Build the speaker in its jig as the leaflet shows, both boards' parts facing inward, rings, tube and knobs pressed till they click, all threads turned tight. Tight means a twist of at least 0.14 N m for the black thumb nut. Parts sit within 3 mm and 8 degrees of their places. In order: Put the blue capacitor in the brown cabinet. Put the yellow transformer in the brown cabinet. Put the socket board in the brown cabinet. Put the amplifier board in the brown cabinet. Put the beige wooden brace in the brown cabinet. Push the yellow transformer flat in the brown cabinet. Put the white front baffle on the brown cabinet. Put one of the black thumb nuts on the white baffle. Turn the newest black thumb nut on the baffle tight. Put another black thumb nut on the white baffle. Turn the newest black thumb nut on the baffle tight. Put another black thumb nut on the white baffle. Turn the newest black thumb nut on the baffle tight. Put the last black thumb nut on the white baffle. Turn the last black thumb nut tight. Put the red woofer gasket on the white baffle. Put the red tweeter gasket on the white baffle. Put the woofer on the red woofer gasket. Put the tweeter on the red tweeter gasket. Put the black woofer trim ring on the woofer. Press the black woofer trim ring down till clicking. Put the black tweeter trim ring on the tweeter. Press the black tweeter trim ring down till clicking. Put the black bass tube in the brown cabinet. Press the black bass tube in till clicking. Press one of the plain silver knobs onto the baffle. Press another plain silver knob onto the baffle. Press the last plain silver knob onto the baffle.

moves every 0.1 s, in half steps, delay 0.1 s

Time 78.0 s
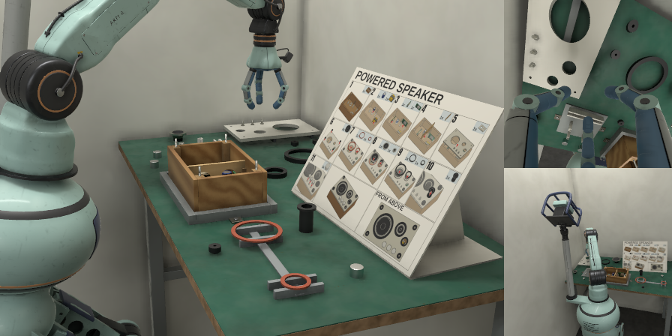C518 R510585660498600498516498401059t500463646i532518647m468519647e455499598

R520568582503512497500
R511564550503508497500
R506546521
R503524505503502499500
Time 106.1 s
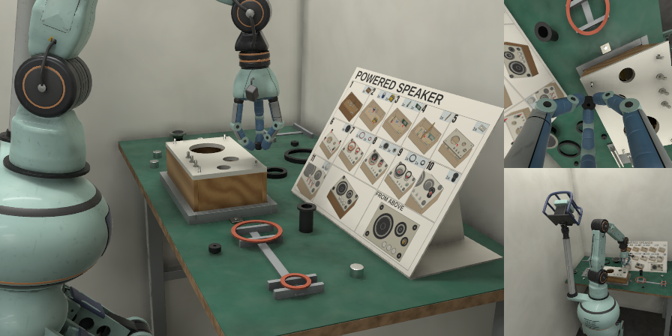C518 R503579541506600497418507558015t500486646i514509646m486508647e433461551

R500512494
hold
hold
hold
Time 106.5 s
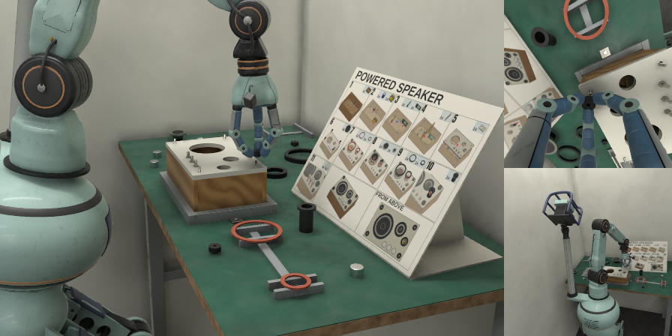C518 R503581540506600496419507558015t500486646i514509646m486508647e435461551

hold
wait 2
R499502497501500503500
R498502493503498505500
R499502489504498506500m519490489
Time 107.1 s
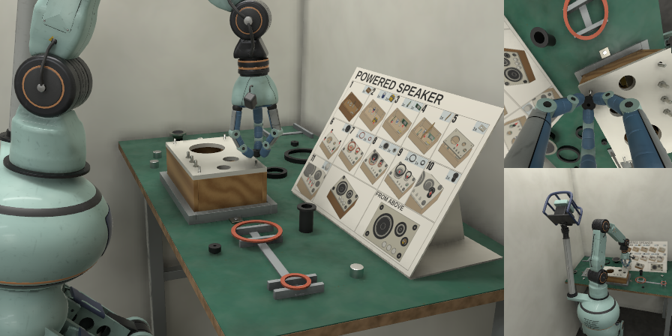C518 R503582539505600497418505558015t500486646i514509646m486508647e435462550

R499502489504500506500
R499502496
R498504499
R498508499
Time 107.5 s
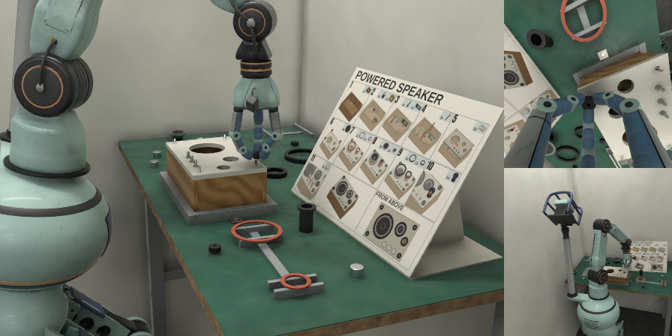C518 R502582538502600499418502558015t500486646i514509646m487509647e437462550

R500510500
R500512500
R500512500
R500510500
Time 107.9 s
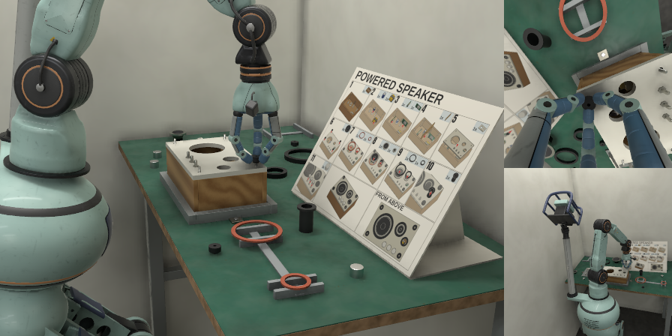C518 R502585538502600499418502558015t500486646i514509646m487509647e439463550

hold
hold
R500500500
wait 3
R500502500500548500500t500511495i485494493m518491490
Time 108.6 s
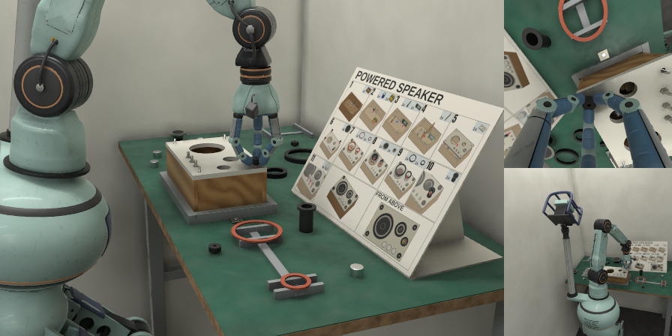C518 R502585538502600499418502558015t500486646i514509646m487509647e439463550

R500502500500596500500t500510496i487495494m517492491
R500502500499612502500t500509496i488496494m515491491
R500504500499614502500t500507497i488497495m514491493
R498504499499616502500t500506497i490498496m512492494
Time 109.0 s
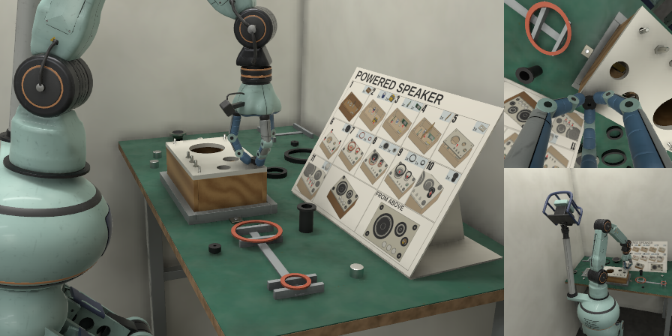C518 R502585538501600498482502598016t500486646i516509647m488510646e439463550

R498502499499616502500t500505498i491498497m510492495
R499502502499616502500m510493495
R499502502500616500500t500505498i492498497
R500502500500616500500t500505498m509494495
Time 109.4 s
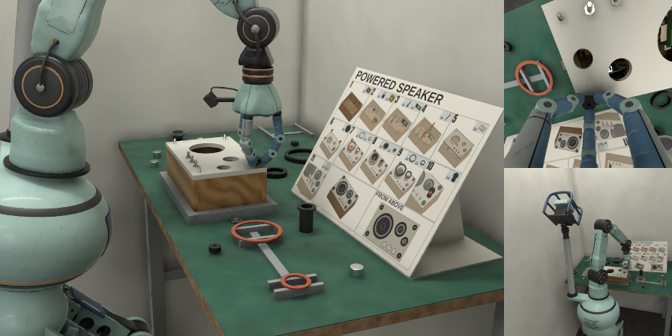C518 R502585538499600498564502577016t500485647i516509647m487510647e440463550

R500502500499614502500t500504498i493499497m508494496
R499504502499616502500i494499497m507494496
R499502502500614500500
R499502502500616500500t500505498i492498497m508494496
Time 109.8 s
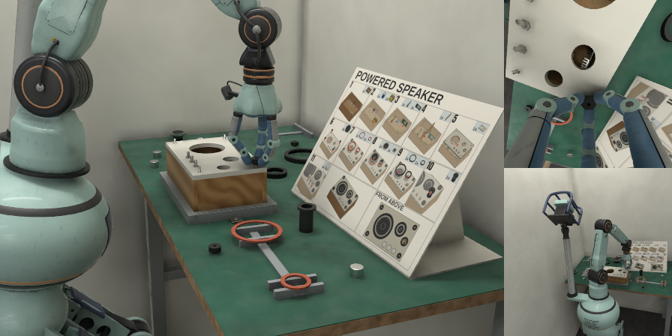C518 R502585538497600499599503513017t500485646i516509647m487509647e441464549

R502502501499616502500t500508497i489496496m512492494
R502502501499616502500t500509496i487495494m514491492
R502502501500614500500
R502502501500614500500i489497495m512492493
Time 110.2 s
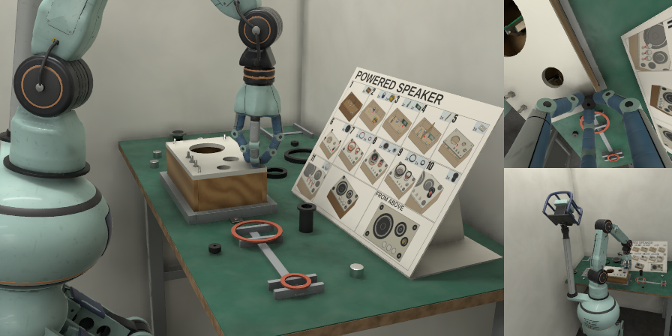C518 R502585538497600502573503432016t500485647i515509647m487509646e441464549

R502502501500614500500t500508497i490498496m511493494
R502502501500616500500t500507497
R502502501500618500500i491498496
R502502501499616502500
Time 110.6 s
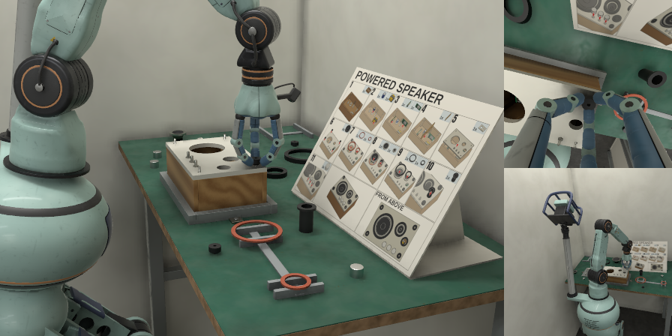C518 R502585539499600503495503400016t500485647i515509646m487509647e440463549

R503502499499614502500m510493495
R503502499498616499500t500506497i491498497
R501502498498614499500i491497496
R501502498499614502500t500507497i490497496m511493494
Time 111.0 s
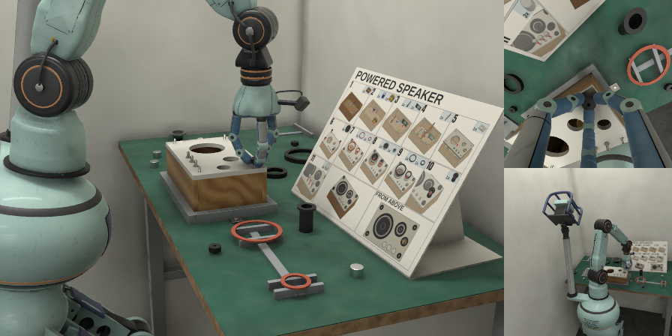C518 R502585539502600503421503439016t500485646i515510647m487509647e439463549

R501502498499608502500m511492494
R500502500498566499500t500508496i489496495m512492493
R500502500498524499500
hold
